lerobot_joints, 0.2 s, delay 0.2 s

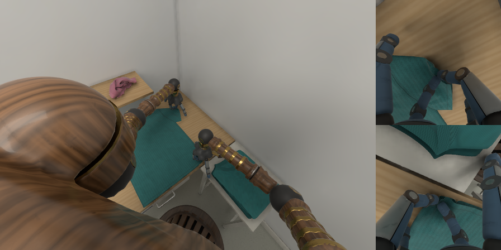R joints 1 42 -84 84 41 -90 -61, 484 199 794, 0 0 -100, -78 62 0, 4, tips 0 -12 175, 128 0 171, 0 11 174, -124 0 173. L joints 57 51 -66 57 38 -78 171, 746 637 826, 11 14 -98, 99 -7 10, 0, tips 0 10 177, 116 0 177, 0 -7 174, -115 0 177. Torso joints 461. Base. Head 35 52. Camera 97 47 1699, 50 35 -79, 57 -82 0
{"right_j1.pos": 1.0, "right_j2.pos": 42.2, "right_j3.pos": -83.8, "right_j4.pos": 84.2, "right_j5.pos": 41.5, "right_j6.pos": -89.8, "right_j7.pos": -60.9, "right_grip.pos": 2, "right_thumb_x.pos": 0.0, "right_thumb_y.pos": -12.3, "right_thumb_z.pos": 174.5, "right_index_x.pos": 128.4, "right_index_y.pos": 0.0, "right_index_z.pos": 171.5, "right_middle_x.pos": 0.0, "right_middle_y.pos": 10.9, "right_middle_z.pos": 173.6, "right_ring_x.pos": -123.8, "right_ring_y.pos": 0.0, "right_ring_z.pos": 173.2, "left_j1.pos": 56.6, "left_j2.pos": 50.9, "left_j3.pos": -66.0, "left_j4.pos": 56.9, "left_j5.pos": 37.7, "left_j6.pos": -78.0, "left_j7.pos": 171.1, "left_grip.pos": 0, "left_thumb_x.pos": 0.0, "left_thumb_y.pos": 10.0, "left_thumb_z.pos": 176.8, "left_index_x.pos": 116.2, "left_index_y.pos": 0.0, "left_index_z.pos": 176.6, "left_middle_x.pos": -0.2, "left_middle_y.pos": -7.1, "left_middle_z.pos": 174.3, "left_ring_x.pos": -115.5, "left_ring_y.pos": 0.3, "left_ring_z.pos": 176.8, "t1.pos": 461.3, "forward.pos": 0.0, "left.pos": 0.0, "turn_left.pos": 0.0, "pan.pos": 34.9, "tilt.pos": 52.1}

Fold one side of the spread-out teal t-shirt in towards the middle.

{"right_j1.pos": 1.1, "right_j2.pos": 42.1, "right_j3.pos": -83.9, "right_j4.pos": 84.1, "right_j5.pos": 41.4, "right_j6.pos": -89.7, "right_j7.pos": -61.0, "right_grip.pos": 11, "right_thumb_x.pos": 0.0, "right_thumb_y.pos": -20.0, "right_thumb_z.pos": 179.1, "right_index_x.pos": 145.5, "right_index_y.pos": 0.0, "right_index_z.pos": 157.1, "right_middle_x.pos": 0.1, "right_middle_y.pos": 19.6, "right_middle_z.pos": 179.5, "right_ring_x.pos": -145.5, "right_ring_y.pos": 0.0, "right_ring_z.pos": 157.6, "left_j1.pos": 56.6, "left_j2.pos": 50.9, "left_j3.pos": -66.0, "left_j4.pos": 56.9, "left_j5.pos": 37.7, "left_j6.pos": -78.0, "left_j7.pos": 171.1, "left_grip.pos": 0, "left_thumb_x.pos": 0.0, "left_thumb_y.pos": -12.8, "left_thumb_z.pos": 160.0, "left_index_x.pos": 115.9, "left_index_y.pos": 0.0, "left_index_z.pos": 176.7, "left_middle_x.pos": -0.1, "left_middle_y.pos": 22.0, "left_middle_z.pos": 151.3, "left_ring_x.pos": -115.1, "left_ring_y.pos": 0.4, "left_ring_z.pos": 177.0, "t1.pos": 460.8, "forward.pos": -0.1, "left.pos": -0.1, "turn_left.pos": 0.0, "pan.pos": 34.9, "tilt.pos": 52.1}
